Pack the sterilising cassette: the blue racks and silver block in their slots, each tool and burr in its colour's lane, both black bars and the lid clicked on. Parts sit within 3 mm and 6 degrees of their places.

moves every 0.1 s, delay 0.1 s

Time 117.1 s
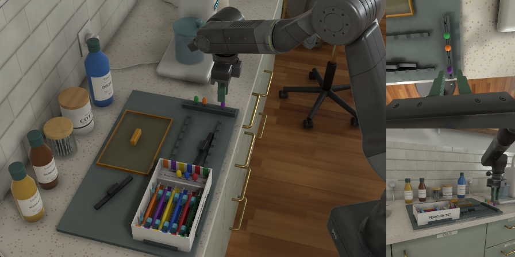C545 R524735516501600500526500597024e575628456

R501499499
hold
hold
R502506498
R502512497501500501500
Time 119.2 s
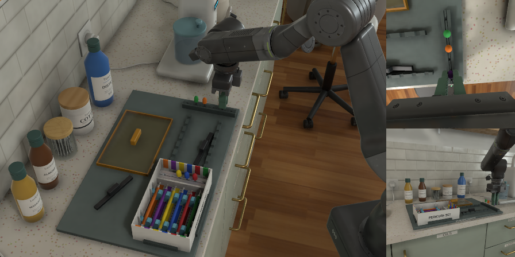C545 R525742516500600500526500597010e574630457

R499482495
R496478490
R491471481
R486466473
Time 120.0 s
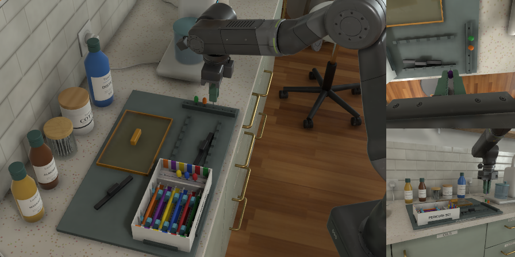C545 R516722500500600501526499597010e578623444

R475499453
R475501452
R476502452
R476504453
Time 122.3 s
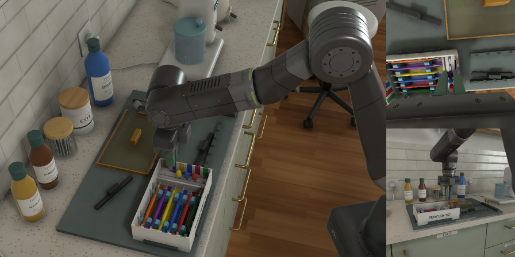C545 R491733452501600500526500597010e565627426

R501509499
R501505499
R501502499
R501501500501500500500
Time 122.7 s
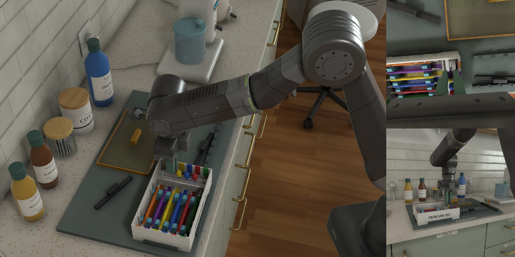C545 R491737452501600499526500597010e563628426

R501502499502500500500
R501504499503500499500
R501505499504500499500
R500505499504500499500
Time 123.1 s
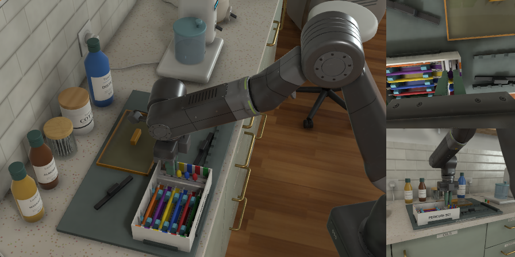C545 R491739452502600503526497597010e562629425

R501504498503500499500
R501503499502500500500
hold
hold
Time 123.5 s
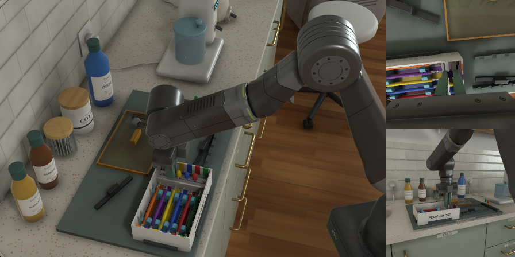C545 R491740452503600507526493596010e561629424

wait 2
R502500500
R502500500500500500510
R502500500500500500505
hold
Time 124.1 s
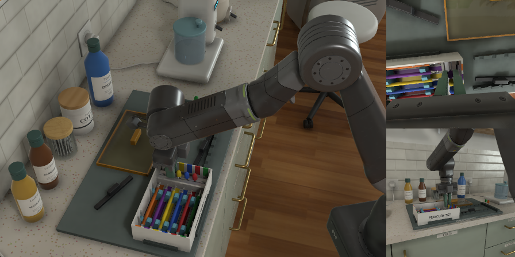C545 R491740452502600507526493596010e562629424

hold
hold
hold
R501498499
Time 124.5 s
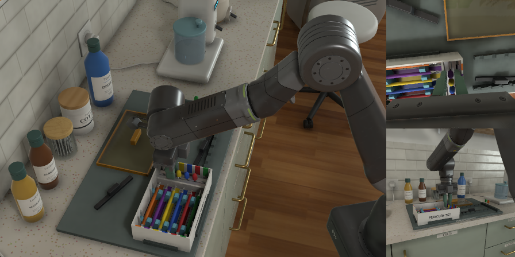C545 R491741452503600507526493596015e562629424

R501490499
R501480499
R501473501
R502472507500500500509
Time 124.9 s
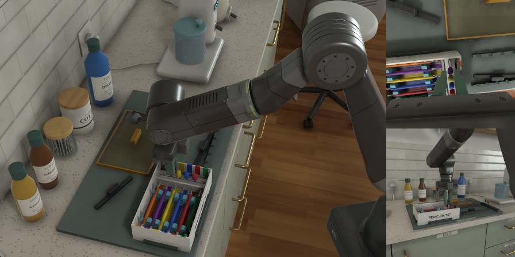C545 R491734452503600507526493596015e565627424

R505482521
R508492535499500500500
R510498545498500500500
R511500549498500501500
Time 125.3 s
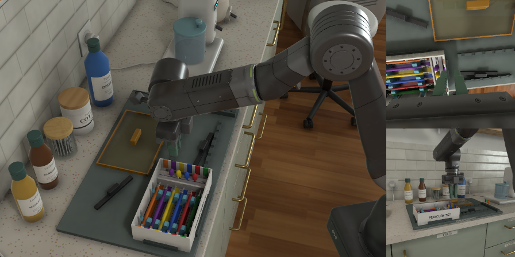C545 R494729465503600505526494596024e567626430

R512501551
R512501551499500501500
R512501551
R512501551499500501500
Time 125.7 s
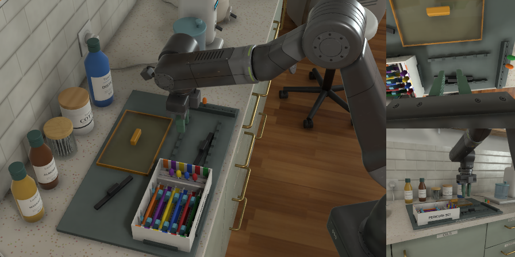C545 R498730487501600503526497597024e566629441

R512501550499500501500
R512503550499500500500
R512506550499500500500
R511509547
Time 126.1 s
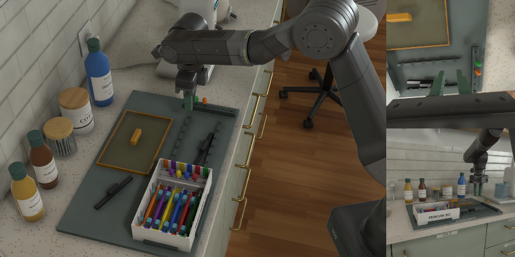C545 R503732509501600500526499597024e565634453

R509509538500500501500
R507507526
R504503513
R502500503500500500500
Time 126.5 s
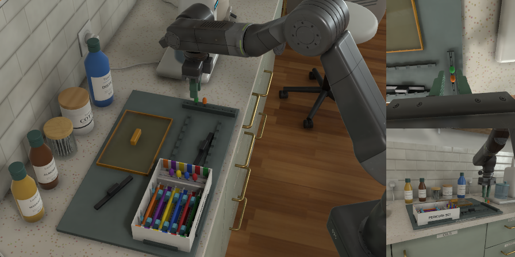C545 R505735521500600500526500597024e564638459

hold
hold
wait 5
R502505498
R502512498
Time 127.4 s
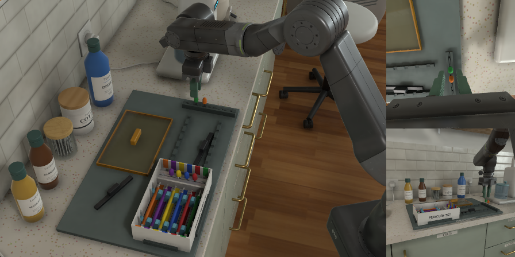C545 R505735521500600500526500597024e564638460

R502514498
R502511499
R502507499501501501500
R501504499
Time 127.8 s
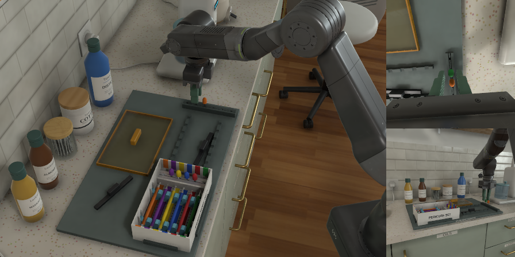C545 R506741521500600500526500597024e563639461

R501501499500500500500
hold
hold
R501499499500500500476
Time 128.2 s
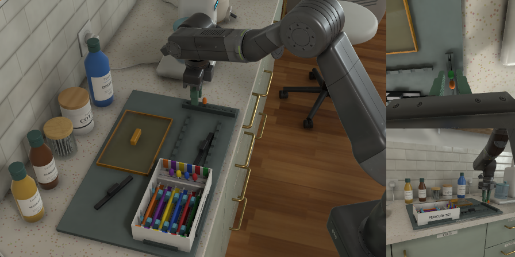C545 R506742521500600500526500596024e562640461

hold
hold
hold
hold
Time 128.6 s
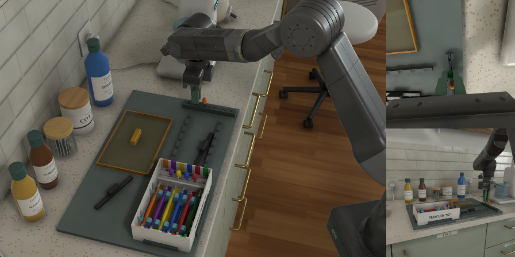C545 R506742521500600500526500596010e562640461

hold
R501494500
R501487499
R502481494
R502476487
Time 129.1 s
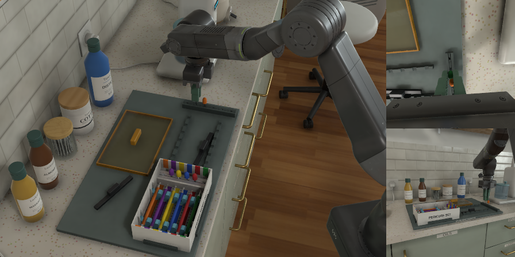C545 R506737520500600500526500596010e564638460

R502469477
R503465468
R504469458
R505477452
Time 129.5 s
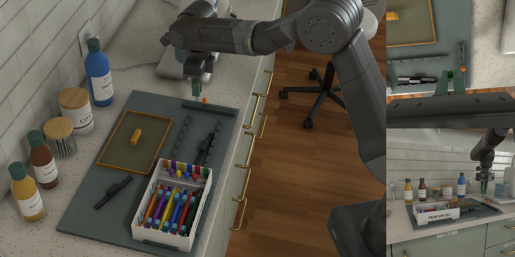C545 R506726510500600501526500596010e568632453

R505487447
R505495445
R504499445
R504500445
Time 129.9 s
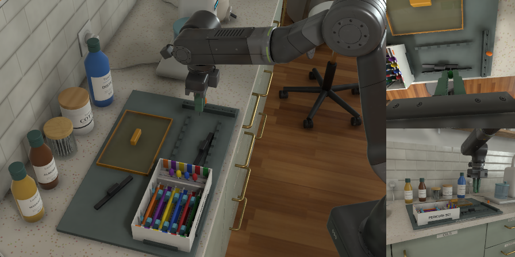C545 R508721485500600501526499596010e577622437

R505502445
R505503445
R505506446
R505508449
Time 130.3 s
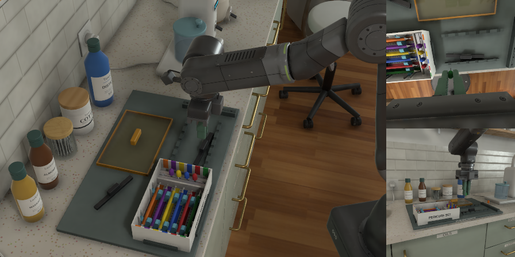C545 R510723462500600501526499596010e582618427

R504508459499499500500
R503507470
R501504484
R501501495500500500500
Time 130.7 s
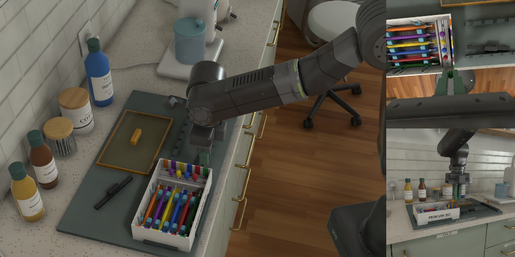C545 R511726448500600500526500597010e584617423

R501499500
hold
R501500500
R500508498
R500516496499500499500
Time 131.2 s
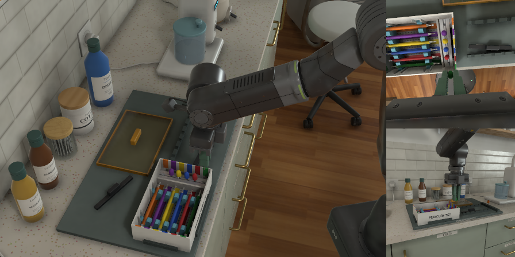C545 R511728448500600500526500597010e583617423

R499520496
R500520498
R501515499
R502510499
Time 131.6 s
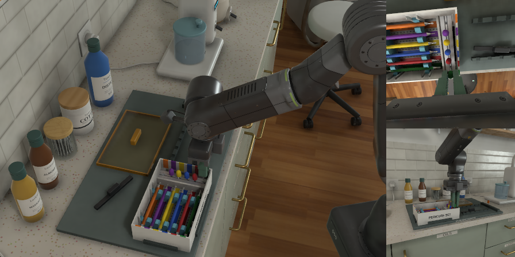C545 R510736447502600499526500597010e578619423

R501504499
R501502500
R501502500501500500500
R501503499
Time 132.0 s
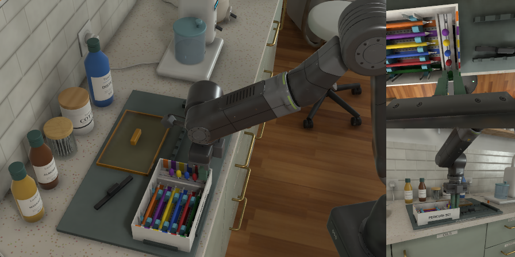C545 R510738447501600500526500597010e577620423

R500504499503500499500
R500505499504500499500
R501505499504500499500
R501505499504500500500
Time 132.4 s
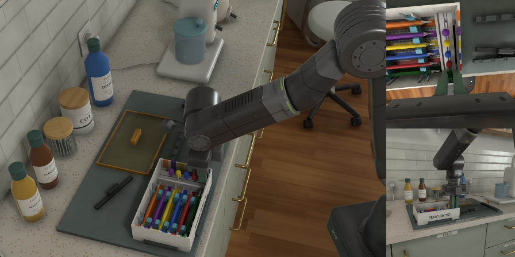C545 R510740447503600504526495597010e575621422

hold
hold
R501500500
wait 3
R501500500500500499510
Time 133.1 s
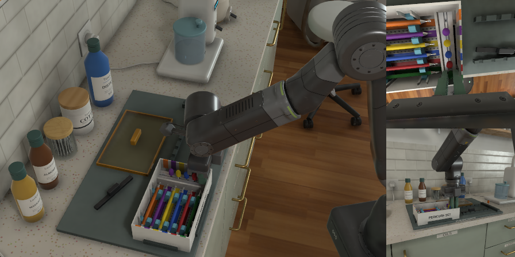C545 R510740447503600507525493596010e575621421

R501500500500500499505
hold
hold
hold
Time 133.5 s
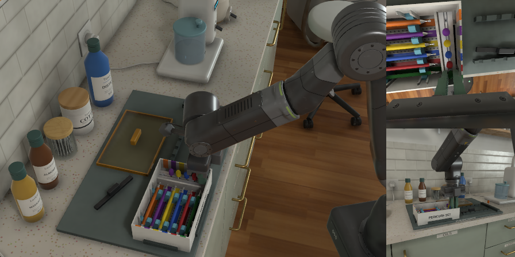C545 R510740447504600507525493596014e575621421

hold
R501497500
R500489499
R500480499
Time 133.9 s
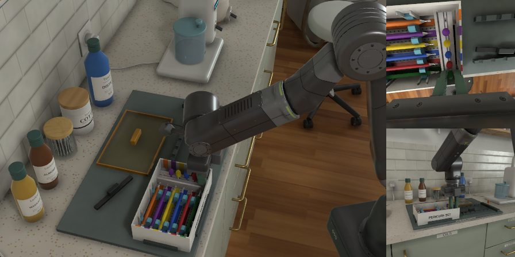C545 R510739447504600506525493596015e575621421

R501474502
R501473509500500501509
R501481523499501501500
R502493537
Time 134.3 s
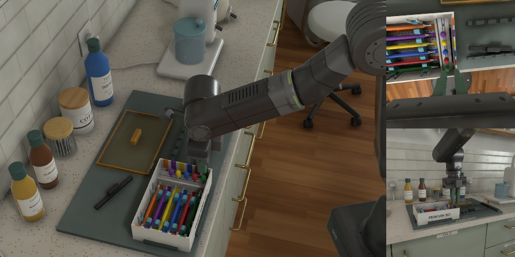C545 R510729451503600506526494596015e581618423

R502500547499500500500
R502501552499500501500
R502501554499500501500
R503500553499500501500
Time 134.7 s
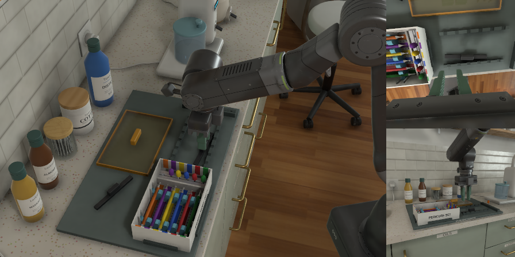C545 R510729470502600504526496596024e578620429

R503501553499500500500
R503501553499500501500
R502502553499500501500
R503503552499500501500
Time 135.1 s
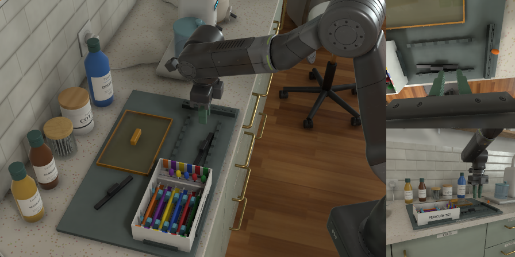C545 R511730496501600501526499597024e573625444

R502506551
R503509548
R502509539500500500500
R502507528
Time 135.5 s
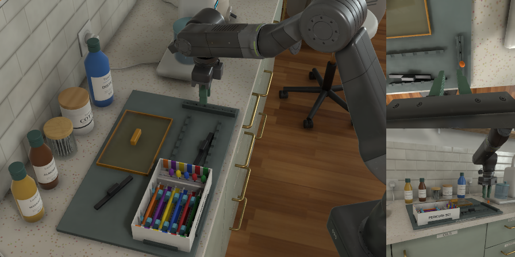C545 R512734516501600500526500597024e569633456

R501503514500500501500
R501501504
hold
R501499499
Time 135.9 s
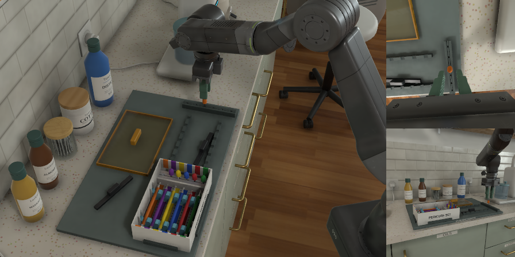C545 R512735520500600500526500597024e568634459

R501500499
R501505498
R501511498
R500513498
R501511498
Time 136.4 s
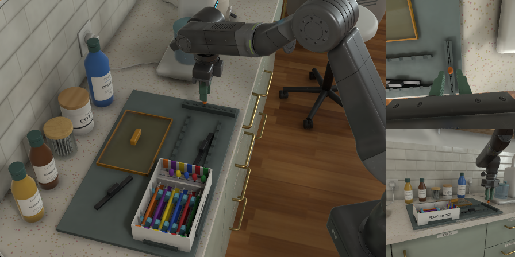C545 R512738520500600500526500597024e567636459

R501508499
R501505499
hold
hold
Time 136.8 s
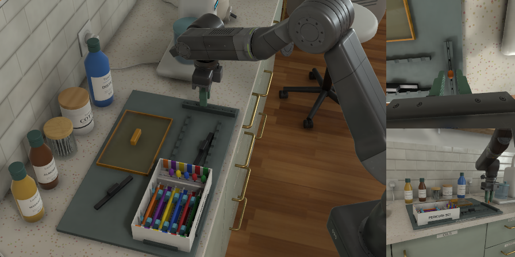C545 R512742519500600500526500597024e566636460

R501498499501500500476
hold
R501499499
R501500500
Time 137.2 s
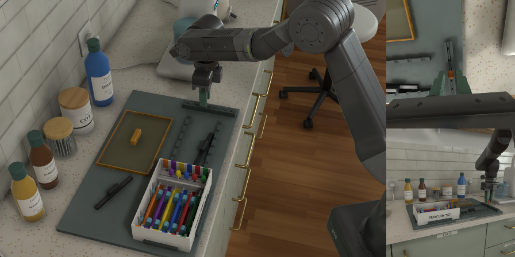C545 R512742519500600501526499597016e566636460

hold
hold
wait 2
R501494500
R500486498
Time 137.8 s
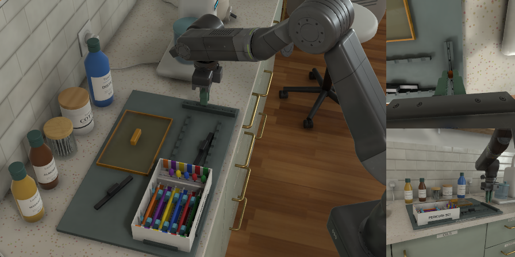C545 R512742519500600500526500597010e566636460

R498477493
R495472485
R491466473
R487464463
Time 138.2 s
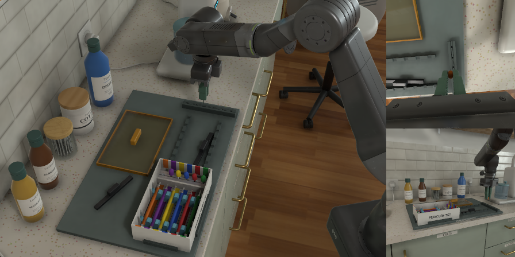C545 R510732515500600501526499597010e569631454

R483471454
R480482449
R479492446499500500500
R479498444
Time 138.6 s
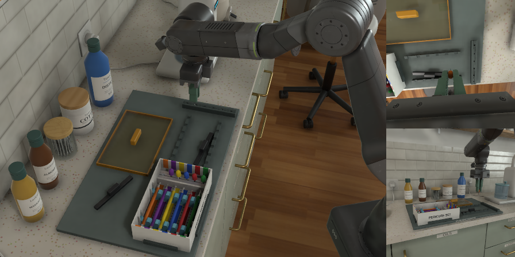C545 R502721496500600501526499597010e570627442

R479502444
R478502444
R479505445
R481508448
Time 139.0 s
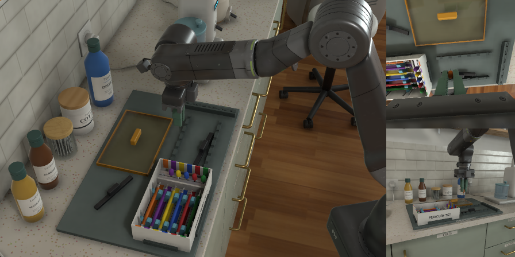C545 R492722472500600501526499597010e567626432

R485509457
R489508468
R494504483
hold
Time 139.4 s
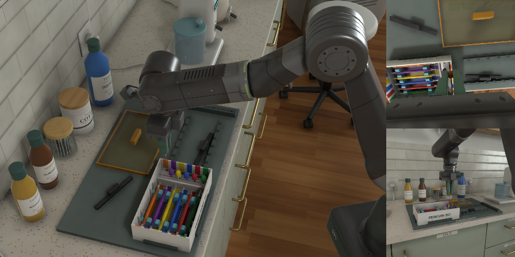C545 R486726455500600500526499597010e564627427

hold
hold
hold
hold
R501508496501499502500
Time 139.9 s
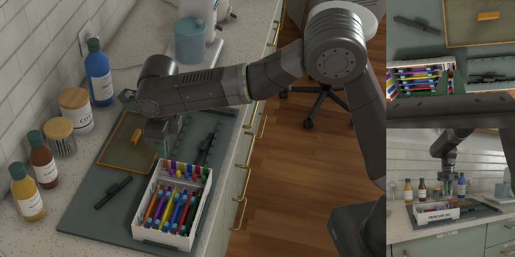C545 R486726455500600500526500597010e564627427

R501516494502499503500
R500520495
R500520497
R501516499
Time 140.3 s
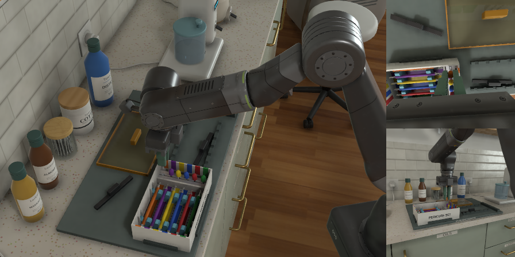C545 R485734453498600502525499597010e562629426

R501509499
R502504500
R501502500
R501502499501500500500
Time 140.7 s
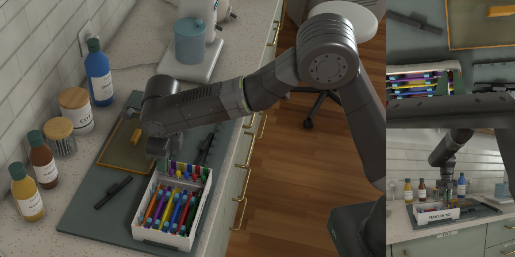C545 R486737453498600502525499597010e561630426

R501502499502500500500
R501503499503500500500
R501505499504500499500
R501505498504500499500
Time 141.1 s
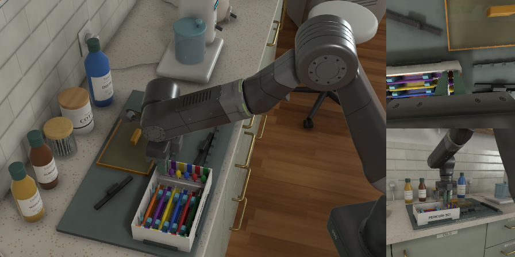C545 R486739453499600506525495597010e560630425

R501504498503500499500
R501502499502500500500
hold
hold
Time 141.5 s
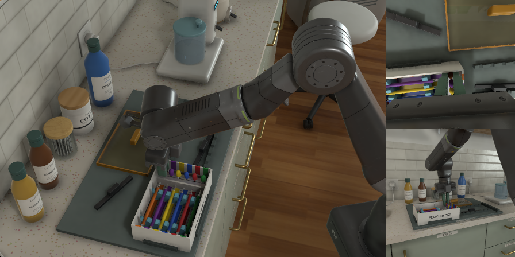C545 R485740453499600509525491596010e559631424

hold
hold
hold
R501500500500500500510
R502500500500500500505
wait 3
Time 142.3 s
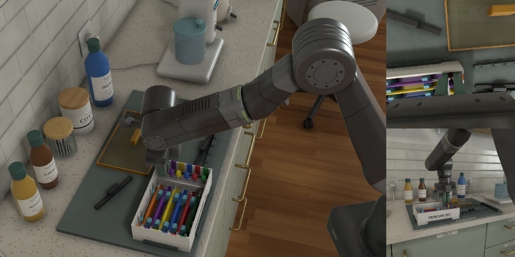C545 R486740453499600509525491596010e560631424

hold
R501497499
R501489498
R500480497500499500500
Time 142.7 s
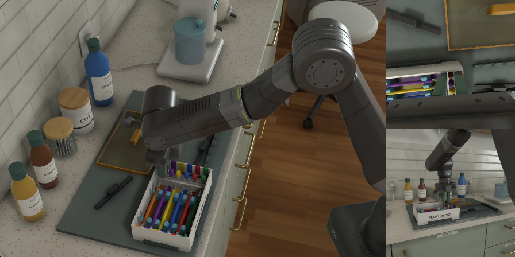C545 R486740453499600509525491596015e560630424

R495476496499493500500
R489479494499485499509
R483488493498477498500
R480497493498472497500
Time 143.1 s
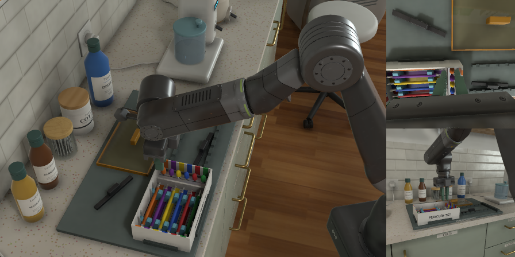C545 R482731451499600508510492599018e561630423

R478501493498469498500
R477502492498469498500
R476503492498469499500
R474506492498469499500
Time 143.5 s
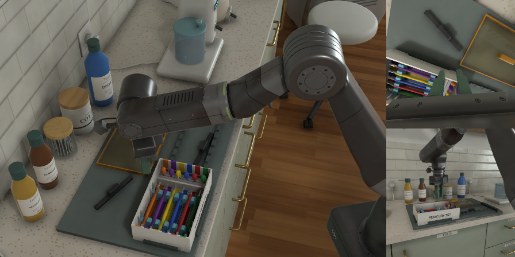C545 R472732448500600504466496594024e553636423

R471510492497469499500
R470515491497470499500
R473517491498476500500
R479515493499483501500
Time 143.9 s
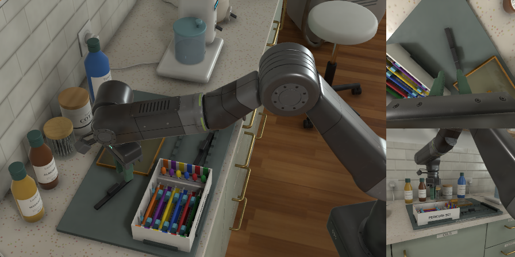C545 R460737444501600501429500570024e542647422

R489509496499491501500
R497503498
hold
hold
